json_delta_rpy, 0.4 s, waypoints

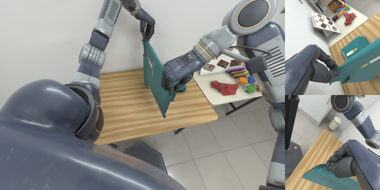R 331 49 1146, -1 0 -100, -67 74 0, 0, tips 14 39 125, 22 50 126, 2 49 125, -13 47 122, -27 48 109. L 615 305 1146, 0 0 -100, -67 74 0, 0, tips 17 -37 125, 22 -52 126, 8 -50 126, -12 -47 122, -28 -49 109. Base. Head 30 56. Camera 96 37 1433, 48 28 -83, 50 -87 0

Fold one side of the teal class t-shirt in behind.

{"right": {"position": {"x": -20.3, "y": 22.4, "z": -14.4}, "rotation": {"roll": 0.1, "pitch": 0.0, "yaw": 0.0}, "thumb": {"thumb_x": 6.0, "thumb_y": 40.8, "thumb_z": -22.8}, "index": {"index_x": -4.0, "index_y": -23.4, "index_z": -11.6}, "middle": {"middle_x": 2.7, "middle_y": -9.7, "middle_z": -5.6}, "ring": {"ring_x": 0.0, "ring_y": -0.1, "ring_z": 0.0}, "little": {"little_x": 0.2, "little_y": 0.8, "little_z": -0.1}}, "left": {"position": {"x": -20.1, "y": 22.4, "z": -14.4}, "rotation": {"roll": 0.0, "pitch": 0.0, "yaw": -0.1}, "thumb": {"thumb_x": 3.6, "thumb_y": -41.5, "thumb_z": -22.7}, "index": {"index_x": -3.6, "index_y": 24.2, "index_z": -12.0}, "middle": {"middle_x": -3.3, "middle_y": 12.3, "middle_z": -6.9}, "ring": {"ring_x": 0.0, "ring_y": -0.8, "ring_z": -0.1}, "little": {"little_x": 0.5, "little_y": -0.7, "little_z": -0.1}}, "base": {"forward": -0.1, "left": 0.0, "turn_left": 0.0}, "head": {"pan": -0.1, "tilt": 0.0}}
